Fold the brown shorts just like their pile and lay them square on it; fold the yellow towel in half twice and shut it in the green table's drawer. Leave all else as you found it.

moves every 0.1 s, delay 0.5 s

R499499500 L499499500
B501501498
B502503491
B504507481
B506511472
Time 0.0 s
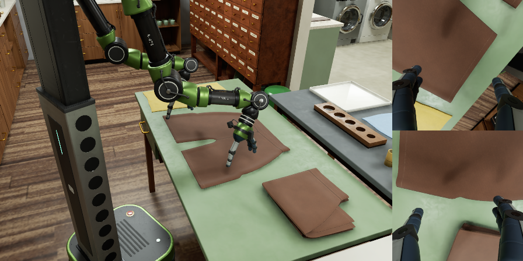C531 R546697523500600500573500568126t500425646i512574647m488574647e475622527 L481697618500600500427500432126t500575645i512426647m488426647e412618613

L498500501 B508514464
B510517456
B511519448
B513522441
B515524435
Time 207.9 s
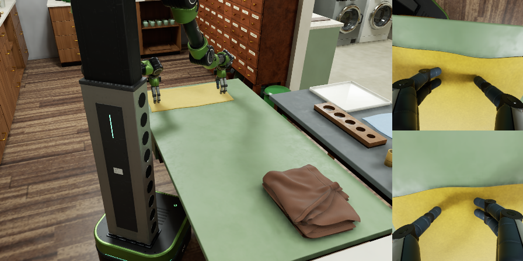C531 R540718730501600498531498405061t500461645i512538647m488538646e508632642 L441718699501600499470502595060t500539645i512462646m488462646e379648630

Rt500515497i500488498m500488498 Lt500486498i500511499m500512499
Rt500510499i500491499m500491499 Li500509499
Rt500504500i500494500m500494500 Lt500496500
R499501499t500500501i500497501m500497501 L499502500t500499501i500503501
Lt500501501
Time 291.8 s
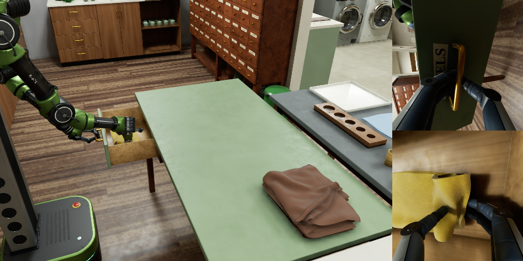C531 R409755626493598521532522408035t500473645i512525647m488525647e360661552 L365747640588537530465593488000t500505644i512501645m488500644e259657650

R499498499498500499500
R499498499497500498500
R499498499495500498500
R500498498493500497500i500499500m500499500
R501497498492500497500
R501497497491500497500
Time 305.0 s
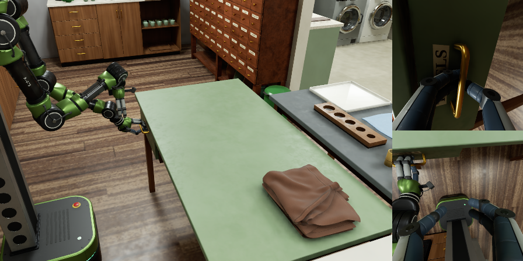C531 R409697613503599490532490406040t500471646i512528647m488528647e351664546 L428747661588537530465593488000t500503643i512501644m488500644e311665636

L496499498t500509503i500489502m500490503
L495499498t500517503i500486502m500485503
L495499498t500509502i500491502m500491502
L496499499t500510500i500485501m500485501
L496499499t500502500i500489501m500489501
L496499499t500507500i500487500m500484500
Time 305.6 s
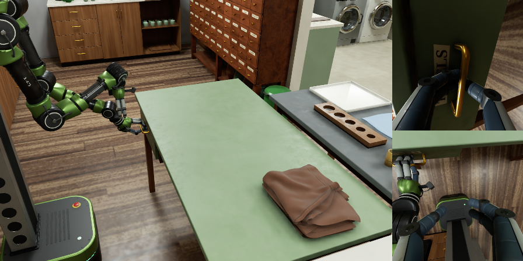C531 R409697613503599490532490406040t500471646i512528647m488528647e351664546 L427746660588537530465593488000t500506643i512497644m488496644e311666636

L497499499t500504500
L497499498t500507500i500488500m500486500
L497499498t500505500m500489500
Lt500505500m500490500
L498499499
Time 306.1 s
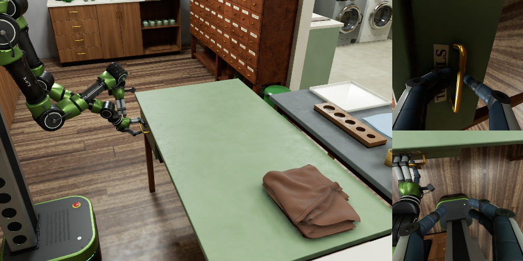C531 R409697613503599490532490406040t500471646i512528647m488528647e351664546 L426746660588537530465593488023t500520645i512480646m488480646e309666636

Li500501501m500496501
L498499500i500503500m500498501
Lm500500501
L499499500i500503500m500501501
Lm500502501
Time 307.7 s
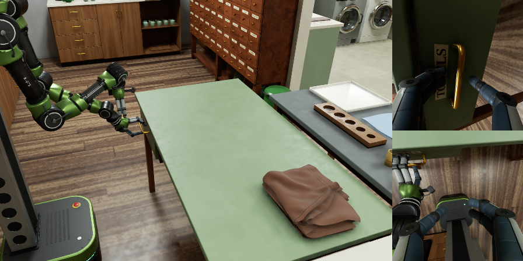C531 R409697613503599490532490406040t500471646i512528647m488528647e351664546 L424746659588537530465593488041t500529646i512472647m488471647e307666636

R498496482502500501500 L471484490
R498496480503500501500t500497500i500503500m500503500 L472483490t500503500i500497500m500497500
R498497478 L473482490
R498497477502500501500t500498500i500502500m500502500 L474480491t500503500i500497500m500497500
R498497476503500499500i500502500 L474479492500500500500t500502500i500498500
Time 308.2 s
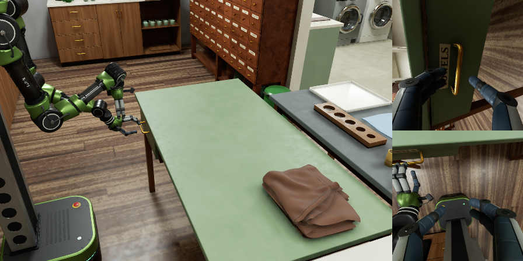C531 R408696609503600491532490406044t500469646i512530647m488530647e349665544 L414741656588538530464593488043t500530646i512471647m488471646e293667634

R497497475503500497500t500498500i500503500m500502500 L474478492499500501500t500503500i500497500m500497500
R496498475504500495500i500502500m500502500 L475477493499500503500i500498500
R496498475504499493500t500497500i500502500m500503500 L476476494499500504500t500502500i500498500m500498500
R495498475505499492500 L477475496499500504500
R495498475505500492500t500498500i500502500m500502500 L478474497498500504500t500502500i500498500m500498500
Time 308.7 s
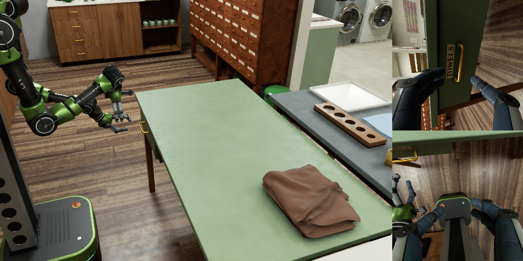C531 R407695601502600494532494405049t500466646i512532647m488533647e346665540 L403734652588538530464593488049t500534645i512467647m488468646e282665634

R495498474504500492500 L478474498498500504500
R496499474504500493500t500498500i500502500m500502500 L479473498499500504500t500502500i500498500m500498500
R496499474504500493500i500502500 L479473499499500504500i500498500m500498500
R496499475504500493500i500502500m500502500 L480473499499500504500i500498500
R496499479503500494500 L483477499499500503500t500501500
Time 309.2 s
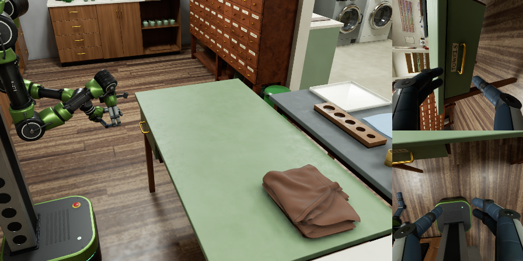C531 R406694590511599501532498405055t500463646i512535647m488535647e337667532 L393724649586543529460590486054t500536645i512465647m488465646e270663634

R496499484502500496500 L487482499
R498499491 L492490500500500501500
R499500495500500499500
hold
hold
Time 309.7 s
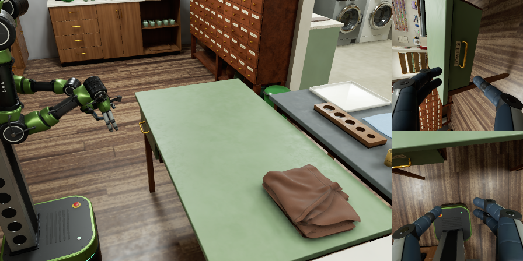C531 R405693579521597508532500405059t500461646i512537647m488537647e324666526 L384713649583549528454587484059t500538645i512463647m488463646e261659634

hold
R499499500
hold
hold
hold
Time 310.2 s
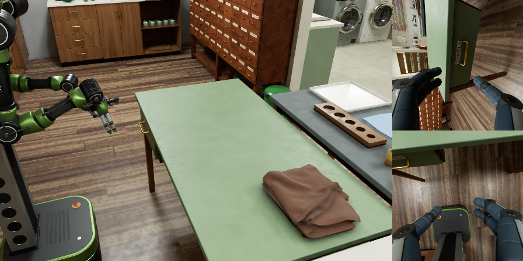C531 R404693576524597509532501405059t500461646i512538647m488538647e320665525 L381710649582550528453587484059t500539645i512462647m488463646e258658633

hold
hold
hold
hold
hold
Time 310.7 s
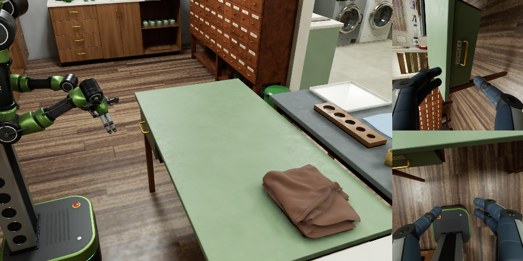C531 R404693576524597509532500405059t500461646i512538647m488538647e320665525 L381710649582550528453587484059t500539645i512462647m488463646e258658633

hold
hold
hold
hold
hold
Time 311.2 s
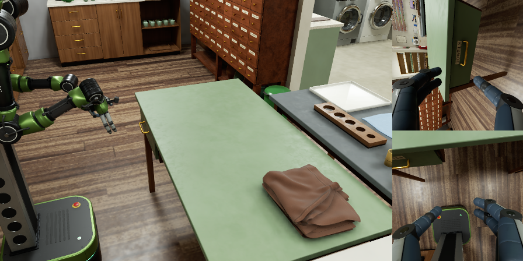C531 R404693576524597509532501405059t500461646i512538647m488538647e320665525 L381710649582550528453587484059t500539645i512462647m488463646e258658633

done
